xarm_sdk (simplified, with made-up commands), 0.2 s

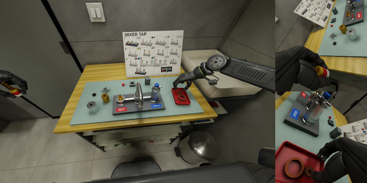R 476 -293 57, 0 0 -100, 41 91 0, 30, tips 12 18 104, 20 61 105, 5 59 105, -8 34 52, -18 33 46. L 404 419 183, 0 0 -100, -72 69 0, 15, tips 13 -23 105, 20 -50 105, 5 -51 105, -8 -36 47, -18 -35 43. Base. Head -6 48. Camera 130 -8 445, 67 -7 -74, -10 -99 0
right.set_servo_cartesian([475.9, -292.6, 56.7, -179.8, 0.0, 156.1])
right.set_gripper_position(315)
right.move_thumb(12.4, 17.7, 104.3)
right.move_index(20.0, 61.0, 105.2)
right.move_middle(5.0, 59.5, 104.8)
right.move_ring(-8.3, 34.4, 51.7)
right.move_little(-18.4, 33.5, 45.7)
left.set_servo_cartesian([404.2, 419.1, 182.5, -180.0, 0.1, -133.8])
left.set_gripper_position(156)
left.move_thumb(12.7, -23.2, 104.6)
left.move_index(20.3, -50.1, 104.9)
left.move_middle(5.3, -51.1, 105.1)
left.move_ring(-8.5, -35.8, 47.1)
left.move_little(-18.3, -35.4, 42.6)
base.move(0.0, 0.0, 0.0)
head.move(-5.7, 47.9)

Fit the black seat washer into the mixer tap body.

right.set_servo_cartesian([477.9, -273.0, 59.3, -179.7, -0.1, 156.1])
right.set_gripper_position(304)
right.move_thumb(12.4, 18.2, 104.3)
right.move_index(20.0, 60.7, 105.1)
right.move_middle(5.5, 59.8, 104.8)
right.move_ring(-8.3, 34.3, 53.3)
right.move_little(-18.0, 32.6, 49.3)
left.set_servo_cartesian([404.4, 419.1, 182.6, -180.0, 0.2, -133.8])
left.set_gripper_position(0)
left.move_thumb(14.7, -36.4, 101.3)
left.move_index(18.8, -42.6, 102.2)
left.move_middle(4.9, -45.5, 102.8)
left.move_ring(-8.6, -36.0, 47.1)
left.move_little(-18.0, -35.4, 42.5)
